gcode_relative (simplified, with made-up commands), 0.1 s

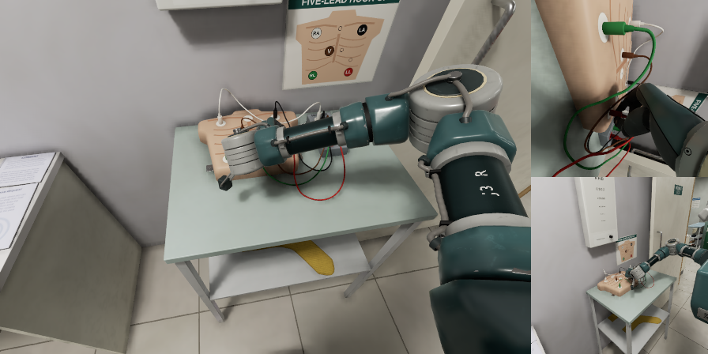R 599 -147 70, 18 -76 -63, 97 22 1, 0, tips 13 41 122, 16 60 125, 7 45 63, -10 43 56, -22 41 51. Base. Head -10 50. Camera 129 -15 529, 63 -11 -77, -17 -99 0

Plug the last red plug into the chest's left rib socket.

G91 G1 X-0.2 Y-0.1 Z0.3 A0.0 B0.0 C0.0 S0.1
